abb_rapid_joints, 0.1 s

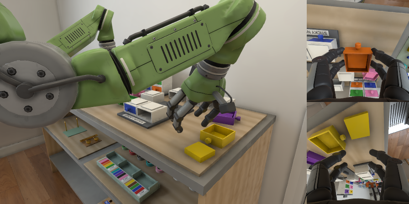R joints 23 -27 54 83 83 -140 -118, 426 -224 78, 16 42 -89, -93 37 0, 56, tips 18 -36 147, 18 36 147, -18 36 147, -18 -36 147. L joints -8 -15 42 95 114 152 37, 452 152 95, 13 2 -99, -5 100 1, 62, tips 18 39 147, 18 -39 147, -18 -39 147, -18 39 147. Torso joints 706. Base. Camera 56 -479 275, 66 69 -32, 72 -70 -2
T_ROB_R: MoveAbsJ [23.5,-27.1,54.2,83.4,82.7,-140.4,-118.0], vmax, fine, tool0;
T_ROB_R: g_MoveTo 56.3;
T_ROB_R: Set_thumb [18.4,-36.2,146.6];
T_ROB_R: Set_index [18.4,36.1,146.7];
T_ROB_R: Set_middle [-18.4,36.2,146.6];
T_ROB_R: Set_ring [-18.4,-36.4,146.7];
T_ROB_L: MoveAbsJ [-8.4,-15.4,42.2,94.6,114.4,151.8,36.6], vmax, fine, tool0;
T_ROB_L: g_MoveTo 62.1;
T_ROB_L: Set_thumb [18.4,38.6,146.6];
T_ROB_L: Set_index [18.4,-39.5,146.6];
T_ROB_L: Set_middle [-18.4,-39.1,146.7];
T_ROB_L: Set_ring [-18.4,38.9,146.7];
Set_torso [706.3];
Set_base [0.0,0.0,0.0];

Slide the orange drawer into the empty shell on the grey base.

T_ROB_R: MoveAbsJ [30.5,-22.8,51.6,78.7,91.4,-149.6,-124.4], vmax, fine, tool0;
T_ROB_R: g_MoveTo 56.7;
T_ROB_R: Set_thumb [18.4,-36.4,146.6];
T_ROB_R: Set_index [18.4,35.8,146.7];
T_ROB_R: Set_middle [-18.4,36.1,147.0];
T_ROB_R: Set_ring [-18.4,-36.1,146.2];
T_ROB_L: MoveAbsJ [-16.1,-19.1,45.6,95.0,113.0,153.2,42.4], vmax, fine, tool0;
T_ROB_L: g_MoveTo 47.5;
T_ROB_L: Set_thumb [18.4,34.0,146.0];
T_ROB_L: Set_index [18.4,-32.3,145.9];
T_ROB_L: Set_middle [-18.4,-31.5,145.9];
T_ROB_L: Set_ring [-18.4,31.4,145.9];
Set_torso [710.9];
Set_base [0.0,-0.1,0.0];
